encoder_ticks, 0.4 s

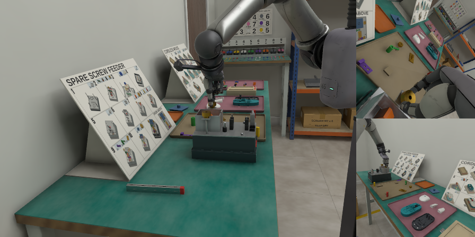R joints 142 -15 23 84 -27 -87 148, 457 -49 143, 0 -1 -100, -37 -93 1, 9, tips 13 24 104, 13 54 106, 5 38 52, -9 36 47. Torso joints 689. Base. Camera 614 802 369, -6 -95 -30, -99 8 -6
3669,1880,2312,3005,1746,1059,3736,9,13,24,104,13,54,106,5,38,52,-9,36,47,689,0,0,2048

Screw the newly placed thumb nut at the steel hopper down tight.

3609,1889,2269,2909,1862,968,3887,0,16,41,99,16,37,99,5,37,53,-9,36,47,689,0,0,2048
